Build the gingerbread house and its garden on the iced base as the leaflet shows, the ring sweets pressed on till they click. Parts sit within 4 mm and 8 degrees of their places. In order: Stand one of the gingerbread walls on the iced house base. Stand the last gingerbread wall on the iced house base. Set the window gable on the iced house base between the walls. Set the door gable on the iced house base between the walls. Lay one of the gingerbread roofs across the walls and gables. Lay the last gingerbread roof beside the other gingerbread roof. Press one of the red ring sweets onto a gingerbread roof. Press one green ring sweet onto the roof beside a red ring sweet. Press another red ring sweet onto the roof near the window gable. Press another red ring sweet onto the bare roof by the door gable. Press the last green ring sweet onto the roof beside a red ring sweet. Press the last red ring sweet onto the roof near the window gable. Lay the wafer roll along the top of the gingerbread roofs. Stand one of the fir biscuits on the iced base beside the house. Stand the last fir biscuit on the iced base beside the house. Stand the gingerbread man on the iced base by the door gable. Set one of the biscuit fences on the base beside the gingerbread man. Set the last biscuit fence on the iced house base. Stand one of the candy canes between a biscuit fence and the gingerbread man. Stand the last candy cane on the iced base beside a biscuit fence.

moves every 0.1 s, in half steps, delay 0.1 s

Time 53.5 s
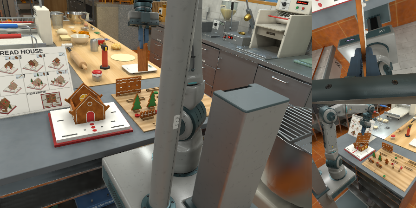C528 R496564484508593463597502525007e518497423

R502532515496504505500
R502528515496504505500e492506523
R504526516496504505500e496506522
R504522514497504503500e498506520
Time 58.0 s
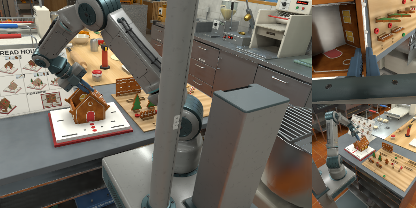C528 R443613488563571531564430531007e465523426

R502498501
hold
hold
hold
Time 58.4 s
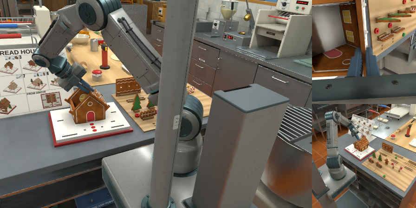C528 R443613488563572531564430532007e466522426

hold
R500500500501500498512
hold
hold
hold
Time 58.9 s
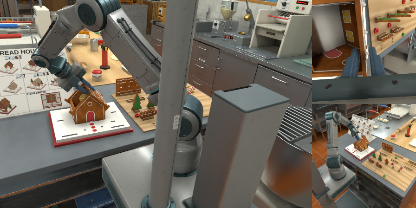C528 R443613488563571531564430532019e465522426

R495492496
R480476490
R472460488499500502500
R480450497498498501500
R497450518491492502500
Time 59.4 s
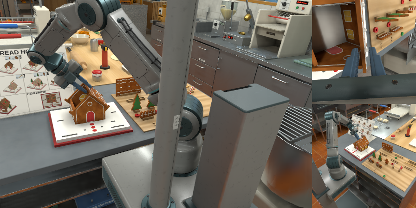C528 R439608486563572531564430532019e466521425

R517454542482484503500
R531464559474476503500
R534476564472472505500
R532488563472472505508
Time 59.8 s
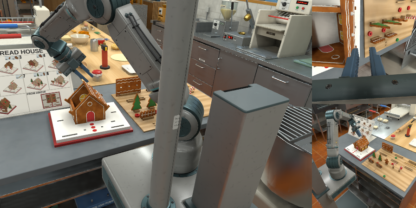C528 R443599495557577528560437550019e474516431

R534494564474470505500
R536498564476470506500
R536500564475470508500
R534504564475468508500
